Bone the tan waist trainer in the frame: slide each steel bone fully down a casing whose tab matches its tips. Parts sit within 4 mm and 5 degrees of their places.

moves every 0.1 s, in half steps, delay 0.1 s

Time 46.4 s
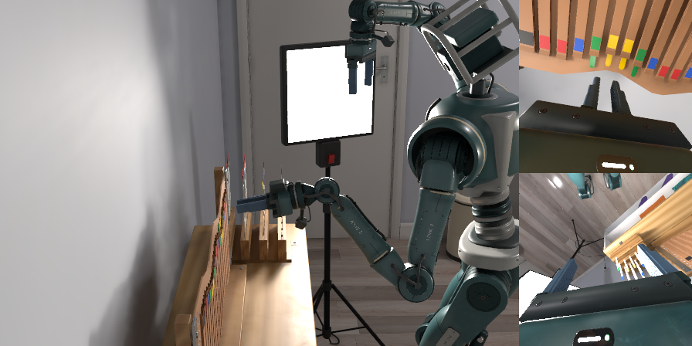C520 R571612707500600500451500413110e630571752 L484660619402517502497500400021e587703594

L508424584
L516426585
L531432581
L547436580
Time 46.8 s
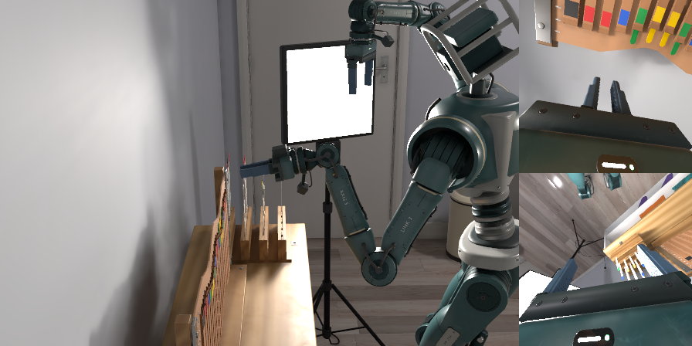C520 R571612707500600500451500413110e630571752 L486644637402517502498500400021e569699606

L557444578
L563452579
L565464583e469470575
L569476585e490478590
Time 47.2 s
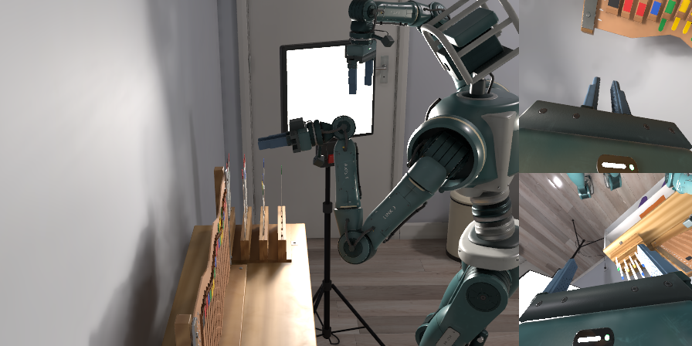C520 R571612707500600500451500413110e630571752 L499632655402517502498500400021e558693623

L568492587e529498609
L566504589e565514615
L556520592e592524600
L544534594e591524570
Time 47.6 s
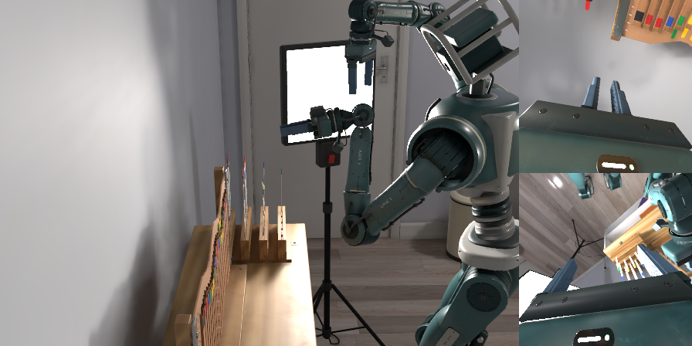C520 R571612707500600500451500413110e630571752 L514631674402517502498500400021e563692645

L530546593
L518554595
L510564593500500500500e518508499
L508568590e512506497
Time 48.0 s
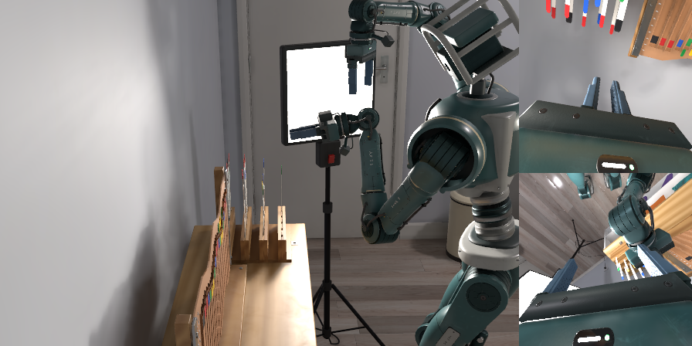C520 R571612707500600500451500413110e630571752 L520641694401517502498500400021e578696655

L506574584e518506503
L507578582e524506507
L507578578e522502511
L507580578e519498515
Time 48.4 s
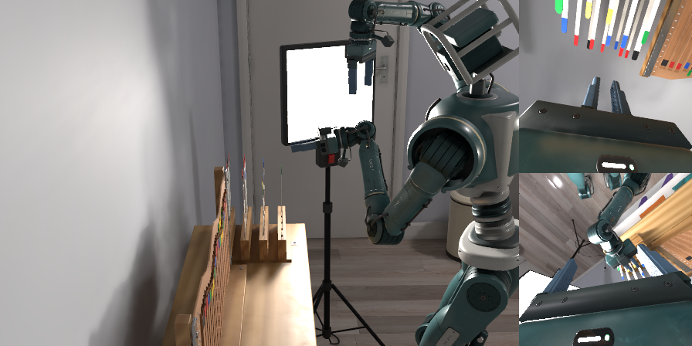C520 R571612707500600500451500413110e630571752 L521657713401517502498500400021e582697655

L505580576500500500500e511494518
L505578572e491486518
L497566560e487484517
L488554546e493486518
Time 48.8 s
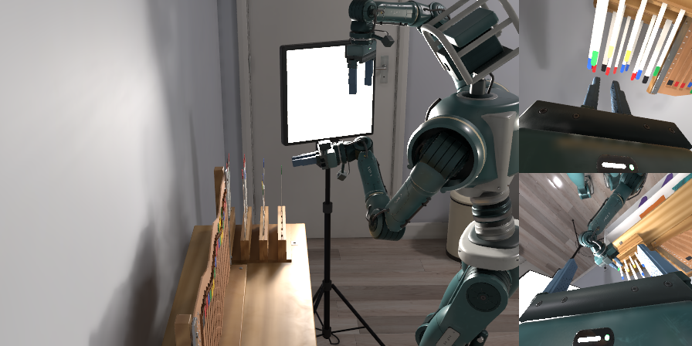C520 R571612707500600500451500413110e630571752 L523674729401516501499500400021e583696659

L475534531
L461514514
L462504504
L472502501
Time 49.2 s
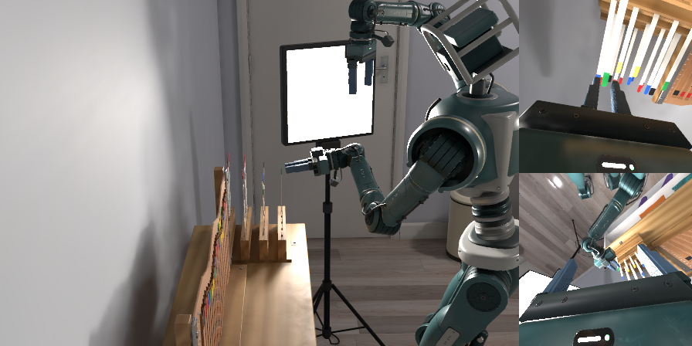C520 R571612707500600500451500413110e630571752 L516681734401517502498500400021e581693662

L486500499
hold
hold
hold
L500500500500500500479
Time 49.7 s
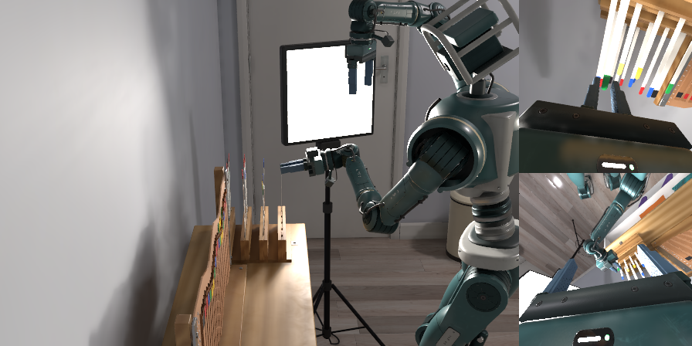C520 R571612707500600500451500413110e630571752 L514681734401517502498500400021e580692662

hold
hold
hold
L500498500
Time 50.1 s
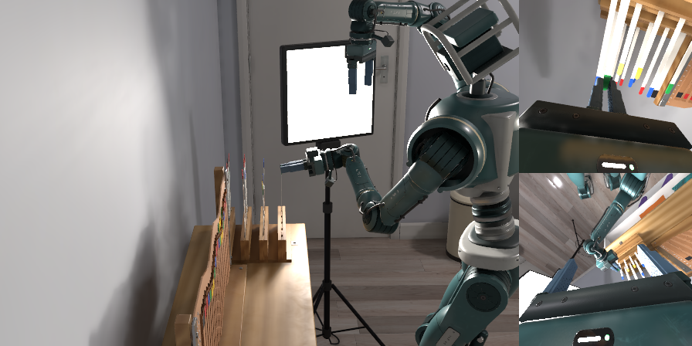C520 R571612707500600500451500413110e630571752 L514681734401517502498500400010e580692662

L500486500
L500468500e480488503
L500440500e468476509
L500414500e471468519
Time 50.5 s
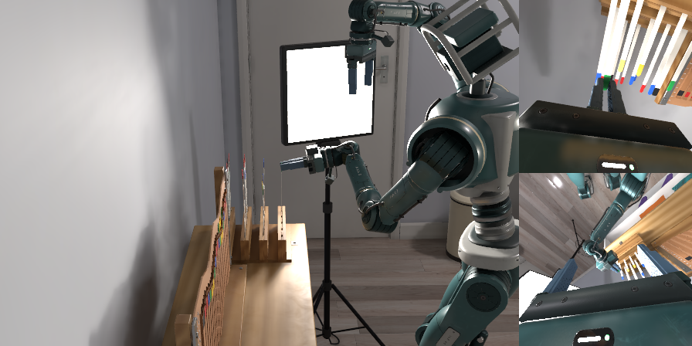C520 R571612707500600500451500413110e630571752 L514677734401517502498500400010e578691663

L502400500e479466525
L502400494
L499416480
L496438462
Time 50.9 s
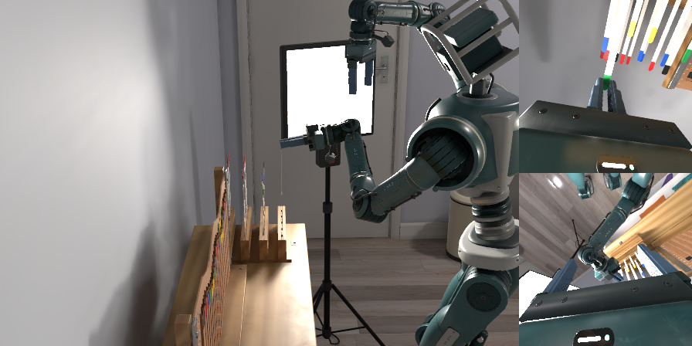C520 R571612707500600500451500413110e630571752 L514657734402517502498500400010e573684667

L495464434
L496484410
L494494398
L495498392
